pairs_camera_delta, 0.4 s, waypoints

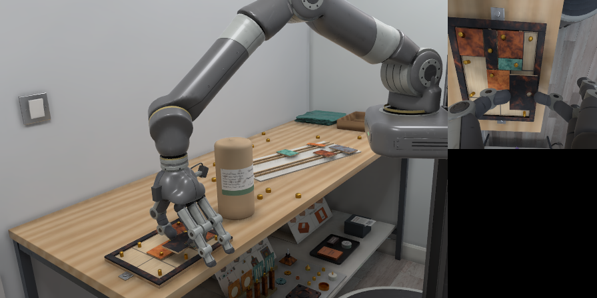R -94 207 954, 6 96 29, 77 14 -62, 42, tips 0 -34 159, 30 110 168, 0 32 160, -30 111 168. Base. Camera 510, -5 -96 -28

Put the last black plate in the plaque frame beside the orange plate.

position x=-2 y=+15 z=+5 rotation rx=-0.3 ry=+0.0 rz=+0.6 grip=-15 thumb thumb_x=+0 thumb_y=+2 thumb_z=-1 index index_x=+0 index_y=+0 index_z=+0 middle middle_x=+0 middle_y=-4 middle_z=-1 ring ring_x=+0 ring_y=+0 ring_z=+0 | base forward=+0 left=+0 turn_left=+0.0
